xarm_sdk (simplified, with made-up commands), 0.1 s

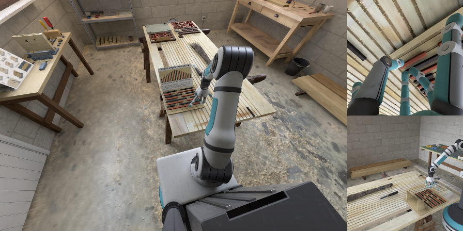R 572 -211 806, 0 0 -100, 100 3 0, 20, tips 0 -18 146, 111 -36 131, 11 15 146, -11 14 147, -113 -37 129. Base. Head -15 56. Camera 11 167 1538, 54 -14 -83, -26 -97 0
arm.set_servo_cartesian([571.9, -210.7, 805.8, -179.8, 0.1, 92.0])
arm.set_gripper_position(108)
arm.move_thumb(0.0, -17.8, 146.4)
arm.move_index(110.5, -36.0, 131.3)
arm.move_middle(10.7, 15.1, 146.2)
arm.move_ring(-10.6, 14.3, 146.7)
arm.move_little(-112.9, -36.6, 128.9)
base.move(0.0, 0.0, 0.0)
head.move(-14.9, 56.0)

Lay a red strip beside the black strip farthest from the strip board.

arm.set_servo_cartesian([580.8, -191.7, 802.9, -179.9, -0.3, 90.0])
arm.set_gripper_position(110)
arm.move_index(113.1, -36.9, 128.7)
arm.move_middle(10.9, 15.1, 146.2)
arm.move_ring(-10.4, 14.8, 146.3)
arm.move_little(-113.0, -36.6, 128.8)
base.move(0.2, 0.1, 0.0)
head.move(-14.7, 56.0)
